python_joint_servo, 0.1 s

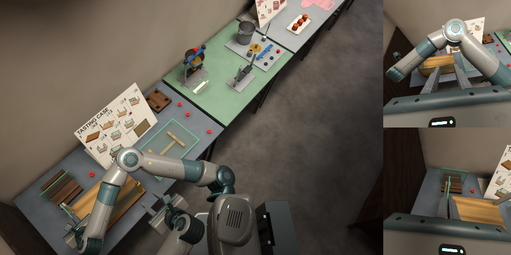R joints 114 9 -111 89 -110 99 118, 741 -111 193, 55 -53 -64, -69 -72 0, 4. L joints 122 9 -51 117 -84 97 73, 377 -110 454, 50 -50 -71, -71 -71 0, 45. Torso joints 614. Base. Camera 296 129 1437, -8 -48 -87, -100 5 6
right.servo_j([1.994, 0.163, -1.931, 1.560, -1.913, 1.734, 2.067])
right.gripper.move(0.004)
left.servo_j([2.136, 0.153, -0.888, 2.041, -1.474, 1.695, 1.272])
left.gripper.move(0.045)
torso.move(0.614)
base.move(0.000, 0.000, 0.000)

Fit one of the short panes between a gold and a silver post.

right.servo_j([1.945, 0.162, -1.954, 1.582, -1.949, 1.718, 2.116])
right.gripper.move(0.000)
left.servo_j([2.137, 0.153, -0.888, 2.041, -1.473, 1.696, 1.273])
